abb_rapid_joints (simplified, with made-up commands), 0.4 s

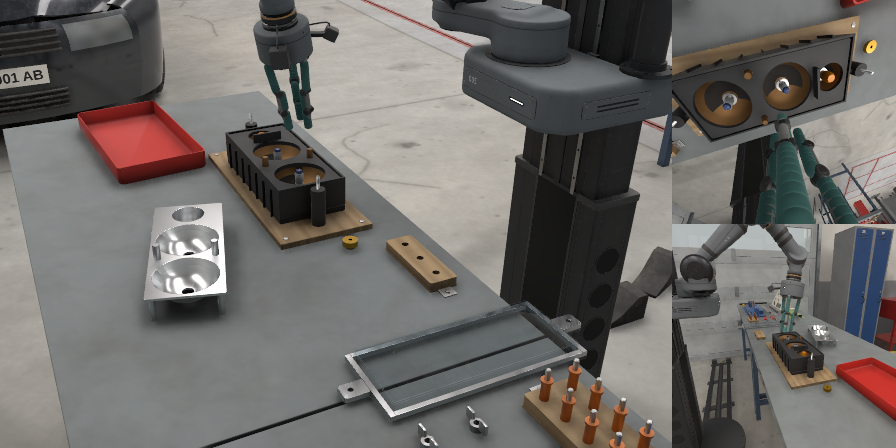R joints 70 -67 37 103 -25 60 -43, 434 -200 148, -19 -11 -97, 50 -87 0, 28. Torso joints 867. Base. Camera 946 1074 667, -37 -80 -48, -91 42 0
MoveAbsJ [69.6,-66.6,36.8,103.4,-25.0,59.6,-42.5], v10, fine, tool0;
g_MoveTo 28.0;
Set_torso [866.7];
Set_base [0.0,0.0,0.0];

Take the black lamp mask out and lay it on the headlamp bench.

MoveAbsJ [75.8,-58.7,38.7,97.8,-15.8,52.6,-35.2], v200, fine, tool0;
